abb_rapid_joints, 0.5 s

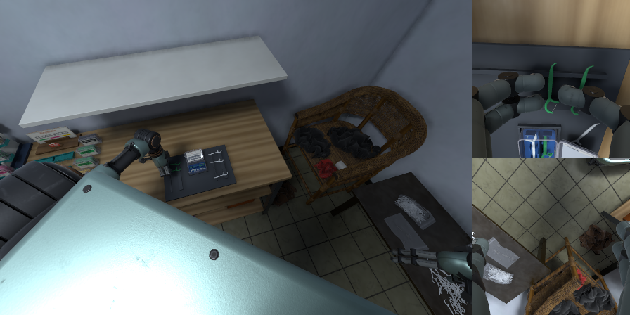R joints -36 92 110 78 -56 -65, 347 -476 194, 0 0 -100, 0 100 0, 126, tips 0 -75 146, 12 74 147, -12 74 147. L joints -9 42 83 43 -75 -146, 360 501 47, 0 0 -100, 77 63 0, 12, tips 0 15 130, 12 -14 130, -12 -14 131. Torso joints 851. Base. Head 24 58. Camera 115 28 819, 48 22 -85, 41 -91 0
T_ROB_R: MoveAbsJ [-36.4,92.1,110.4,77.6,-55.6,-65.2], vmax, fine, tool0;
T_ROB_R: g_MoveTo 126.1;
T_ROB_R: Set_thumb [0.0,-74.9,145.6];
T_ROB_R: Set_index [11.5,73.6,146.7];
T_ROB_R: Set_middle [-11.5,73.6,146.7];
T_ROB_L: MoveAbsJ [-9.1,42.3,82.5,43.3,-75.4,-145.8], vmax, fine, tool0;
T_ROB_L: g_MoveTo 12.2;
T_ROB_L: Set_thumb [0.0,15.1,129.6];
T_ROB_L: Set_index [11.5,-14.1,130.2];
T_ROB_L: Set_middle [-11.5,-14.4,131.2];
Set_torso [851.5];
Set_base [0.0,0.0,0.0];
Set_head [24.0,58.0];

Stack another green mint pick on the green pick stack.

T_ROB_R: MoveAbsJ [-36.3,92.0,110.4,77.6,-55.7,-65.2], vmax, fine, tool0;
T_ROB_L: MoveAbsJ [-7.3,38.8,77.5,40.4,-73.1,-148.7], vmax, fine, tool0;
T_ROB_L: g_MoveTo 12.8;
T_ROB_L: Set_thumb [0.0,15.3,129.7];
T_ROB_L: Set_index [11.5,-14.2,130.1];
T_ROB_L: Set_middle [-11.5,-15.3,131.2];
Set_base [0.0,0.1,0.0];
